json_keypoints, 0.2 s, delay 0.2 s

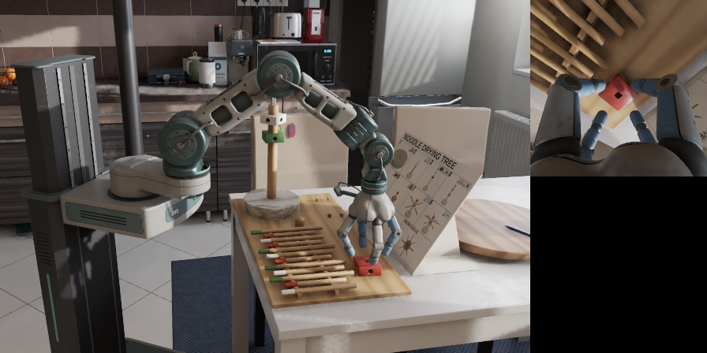R 633 119 819, 0 0 -100, 89 46 0, 67, tips 0 -43 157, 43 0 157, 0 43 157, -43 0 157. Base. Camera 816 -1087 1439, -34 88 -34, 93 36 1
{"arm": {"points": [632.4, 119.0, 939.5, 594.2, 98.9, 819.4, 671.2, 138.6, 819.5], "thumb": [0.0, -42.8, 157.0], "index": [42.6, 0.0, 157.4], "middle": [0.0, 42.9, 157.5], "ring": [-42.7, 0.0, 157.4]}, "base": [0.0, 0.0, 0.000]}

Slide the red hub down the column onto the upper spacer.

{"arm": {"points": [632.9, 119.6, 909.8, 594.5, 99.3, 789.7, 672.2, 139.4, 789.9], "thumb": [0.0, -43.1, 156.9], "index": [43.2, 0.0, 157.1], "middle": [0.0, 43.7, 157.3], "ring": [-43.6, 0.0, 157.3]}, "base": [0.0, 0.1, 0.000]}
